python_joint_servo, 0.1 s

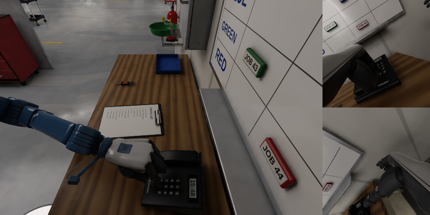R joints -43 13 70 133 67 -53 83, 340 -696 230, 92 29 -25, 17 -91 -39, 136, tips 21 -15 175, 30 148 177, 6 149 178, -18 150 173, -40 147 146. L joints 35 3 -70 96 7 -37 35, 590 -385 64, 25 -51 -82, -51 66 -56, 0, tips 30 -62 114, 25 -68 177, 9 -62 105, -14 -57 94, -31 -55 85. Torso joints 456. Camera 445 -549 611, 51 52 -68, 71 -71 0
right.servo_j([-0.756, 0.226, 1.230, 2.320, 1.175, -0.920, 1.454])
right.gripper.move(0.136)
right.move_thumb(0.021, -0.015, 0.175)
right.move_index(0.030, 0.148, 0.177)
right.move_middle(0.006, 0.149, 0.178)
right.move_ring(-0.018, 0.150, 0.173)
right.move_little(-0.040, 0.147, 0.146)
left.servo_j([0.617, 0.046, -1.218, 1.671, 0.114, -0.645, 0.604])
left.gripper.move(0.000)
left.move_thumb(0.030, -0.062, 0.114)
left.move_index(0.025, -0.068, 0.177)
left.move_middle(0.009, -0.062, 0.105)
left.move_ring(-0.014, -0.057, 0.094)
left.move_little(-0.031, -0.055, 0.085)
torso.move(0.456)

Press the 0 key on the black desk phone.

right.servo_j([-0.756, 0.225, 1.229, 2.319, 1.176, -0.919, 1.454])
left.servo_j([0.609, 0.041, -1.218, 1.653, 0.101, -0.628, 0.605])
left.move_thumb(0.030, -0.063, 0.114)
left.move_middle(0.009, -0.062, 0.106)
